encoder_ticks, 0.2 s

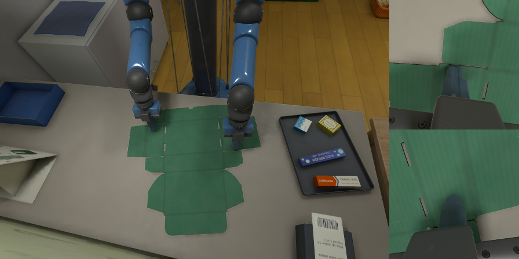R joints -11 8 82 -2 -77 6, 530 -137 18, 24 2 -97, 10 -100 1, 0. L joints -3 17 71 -2 -74 9, 585 194 18, 23 2 -97, 10 -100 1, 0. Torso joints 757. Base. Camera 911 144 719, -47 -14 -87, -11 99 -9
1925,2142,2985,2028,1170,2111,0,2014,2240,2851,2030,1201,2148,0,757,0,0,2048

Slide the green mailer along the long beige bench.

1896,2127,2994,2026,1167,2140,0,2035,2240,2841,2032,1208,2127,0,757,0,0,2048
